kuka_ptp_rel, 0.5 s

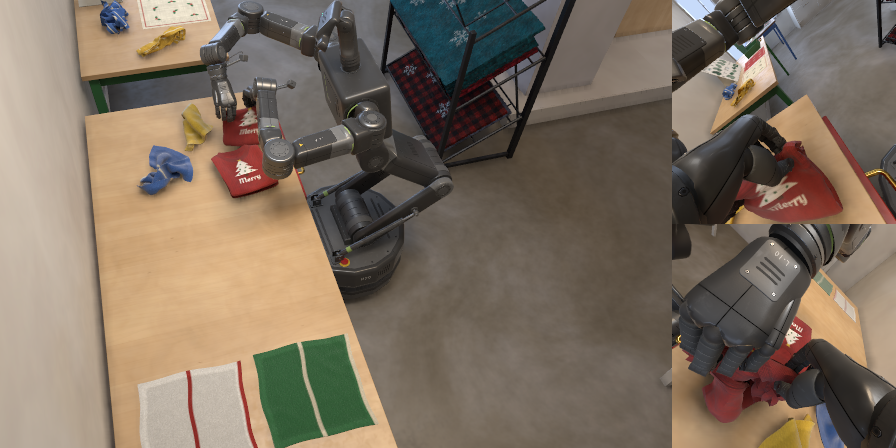R joints 103 48 -85 104 116 -70 -41, 456 -118 900, 0 -3 -100, -9 100 -3, 3, tips 18 42 123, 16 62 126, 4 58 126, -13 53 122, -27 53 109. L joints 102 15 -85 115 83 -55 18, 345 -130 898, 1 -7 -100, -8 99 -7, 7, tips 16 -40 123, 19 -63 126, 4 -60 126, -13 -56 122, -28 -56 110. Torso joints 175. Base. Camera 690 1542 2383, -24 -57 -78, -95 31 6

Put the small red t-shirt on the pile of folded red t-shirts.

R: GRIP(0.0)
L: GRIP(16.5)
L: SET_thumb({thumb_x -3.8, thumb_y 31.7, thumb_z 12.2})
L: SET_index({index_x 0.8, index_y -18.4, index_z 6.1})
L: SET_middle({middle_x -0.6, middle_y -10.9, middle_z 4.0})
L: SET_ring({ring_x -0.1, ring_y -7.0, ring_z -0.2})
L: SET_little({little_x 0.0, little_y -6.6, little_z 0.0})
